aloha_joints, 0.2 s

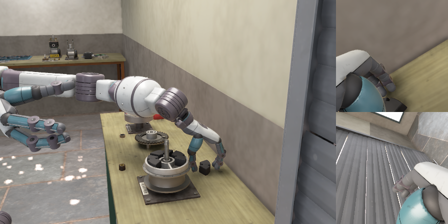R joints 59 40 21 143 6 -99 138, 617 -520 358, 99 -3 11, 1 -91 -41, 119, tips 21 -14 152, 30 130 154, 6 130 155. L joints 122 0 -84 53 49 -75 66, 992 -155 30, 0 0 -100, -98 -17 0, 59, tips 21 -19 153, 30 -97 155, 6 -98 155. Torso joints 272. Base. Camera 765 -1168 541, 9 95 -30, 100 -10 -1
[2.122, -0.003, -1.461, 0.919, 0.854, -1.318, 1.154, 0.50, 0.021, -0.019, 0.153, 0.030, -0.097, 0.155, 0.006, -0.098, 0.155, 1.024, 0.698, 0.375, 2.497, 0.111, -1.727, 2.412, 1.00, 0.021, -0.014, 0.152, 0.030, 0.130, 0.154, 0.006, 0.130, 0.155, 0.272, 0.000, 0.000, 0.000]

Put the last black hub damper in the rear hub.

[2.122, -0.003, -1.461, 0.918, 0.855, -1.317, 1.154, 0.36, 0.021, -0.029, 0.153, 0.030, -0.088, 0.155, 0.006, -0.090, 0.155, 1.024, 0.698, 0.375, 2.497, 0.110, -1.727, 2.412, 1.00, 0.021, -0.014, 0.152, 0.030, 0.130, 0.154, 0.006, 0.130, 0.155, 0.272, 0.000, 0.000, 0.000]
